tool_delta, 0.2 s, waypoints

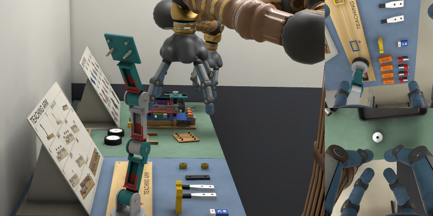R 189 550 2326, -15 99 1, 75 11 65, 33, tips 0 -27 179, 26 0 179, 0 26 179, -26 0 179. L 62 365 1418, 0 100 0, 79 0 61, 195, tips 0 110 179, 110 0 179, 0 -110 179, -110 0 179. Base. Camera 652, 1 27 96, 100 -2 0

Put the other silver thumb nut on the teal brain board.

R502498519500501499499i500500500m500500500r500500500 L500499500 B500500500
